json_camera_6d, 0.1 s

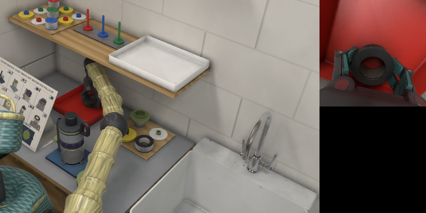R -359 -27 2106, -9 81 58, -90 -31 30, 84. Base. Camera 1261, 10 -81 -58
{"arm": {"position": [-0.359, -0.027, 2.106], "rotation": [-0.429, 0.494, -0.757, -0.899, -0.314, 0.305], "gripper": 0.084}, "base": [0.000, 0.000, 0.000]}

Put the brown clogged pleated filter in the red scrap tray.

{"arm": {"position": [-0.359, -0.027, 2.105], "rotation": [-0.429, 0.494, -0.756, -0.899, -0.314, 0.305], "gripper": 0.104}, "base": [0.000, 0.000, 0.000]}
